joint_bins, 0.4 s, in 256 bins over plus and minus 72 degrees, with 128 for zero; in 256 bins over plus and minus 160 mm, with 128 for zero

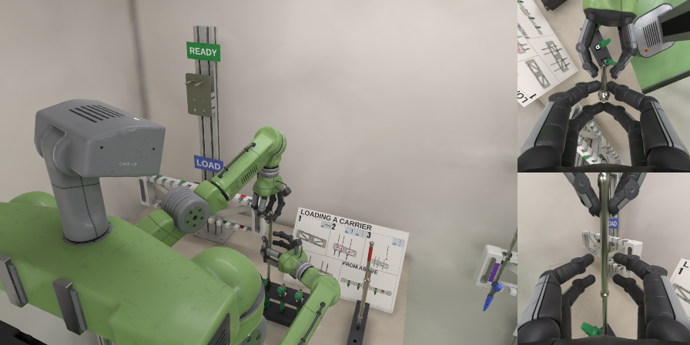R joints 14 0 27 83 110 -88 46, 610 -85 319, 52 85 1, 85 -52 1, 27, tips 18 -21 147, 18 22 147, -18 22 146, -18 -21 146. L joints -26 67 33 18 75 -165 73, 623 -66 407, 0 0 -100, -88 47 0, 6, tips 18 10 146, 18 -11 146, -18 -5 146, -18 6 146. Torso joints 821. Base. Camera -274 -407 1056, 82 34 -46, 39 -92 2

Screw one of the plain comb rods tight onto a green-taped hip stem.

130 149 122 104 152 96 133 54 128 128 128 128 128 128 128 128 128 128 128 128 127 138 112 131 117 140 34 0 129 128 128 127 127 128 128 128 128 128 128 128 130 128 128 128
